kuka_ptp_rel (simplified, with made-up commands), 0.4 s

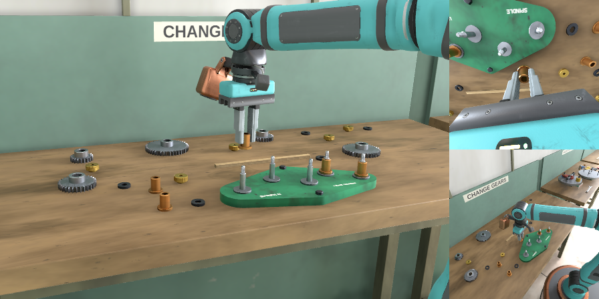R joints -11 -12 109 0 83 11, 523 93 109, 0 0 -100, 0 100 0, 19. Base. Camera -344 660 408, 82 -49 -30, -51 -86 2

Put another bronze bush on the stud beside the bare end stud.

PTP_REL {A1 2.83, A2 -2.73, A3 3.00, A4 0.01, A5 -0.23, A6 -2.83}
GRIP(0.1)
